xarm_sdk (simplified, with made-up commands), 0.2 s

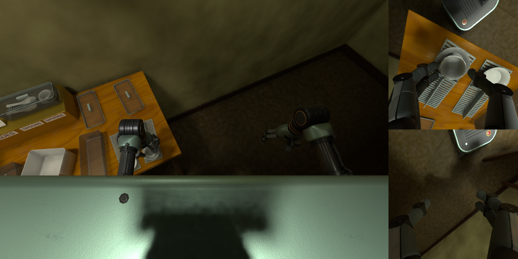R 364 -360 146, 0 0 -100, 33 94 0, 87, tips 0 -53 146, 12 52 147, -12 51 147. L 360 216 65, 0 -1 -100, -75 66 -1, 55, tips 0 37 146, 12 -36 147, -12 -36 146. Base. Head 0 65. Camera 113 -1 834, 42 0 -91, 0 -100 0
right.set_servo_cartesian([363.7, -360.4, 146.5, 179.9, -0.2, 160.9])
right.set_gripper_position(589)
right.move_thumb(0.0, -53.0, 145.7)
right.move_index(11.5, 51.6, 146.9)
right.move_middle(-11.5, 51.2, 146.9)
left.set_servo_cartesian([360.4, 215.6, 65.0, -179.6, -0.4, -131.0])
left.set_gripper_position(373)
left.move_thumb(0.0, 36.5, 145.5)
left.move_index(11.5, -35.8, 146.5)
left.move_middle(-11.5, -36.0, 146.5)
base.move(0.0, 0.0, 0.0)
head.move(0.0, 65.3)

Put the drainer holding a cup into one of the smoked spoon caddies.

right.set_servo_cartesian([363.7, -360.6, 146.4, 180.0, -0.2, 160.9])
right.set_gripper_position(591)
right.move_thumb(0.0, -52.7, 145.7)
right.move_index(11.5, 52.0, 146.9)
right.move_middle(-11.5, 51.6, 146.9)
left.set_servo_cartesian([368.3, 218.0, 82.4, -179.7, -0.4, -134.0])
left.set_gripper_position(230)
left.move_thumb(0.0, 24.5, 145.5)
left.move_index(11.5, -23.8, 146.5)
left.move_middle(-11.5, -23.9, 146.5)
base.move(0.0, 0.1, 0.0)
